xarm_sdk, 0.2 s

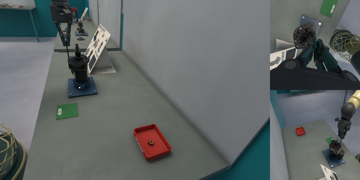R 688 -207 270, -1 0 -100, -99 11 1, 4. Base. Camera 608 -959 464, 47 70 -53, 86 -50 9
arm.set_servo_cartesian([687.5, -207.4, 270.0, 179.3, 0.1, -96.1])
arm.set_gripper_position(33)
base.move(0.0, 0.0, 0.0)

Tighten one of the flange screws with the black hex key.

arm.set_servo_cartesian([684.5, -207.3, 269.7, 179.5, -0.3, -111.1])
arm.set_gripper_position(0)
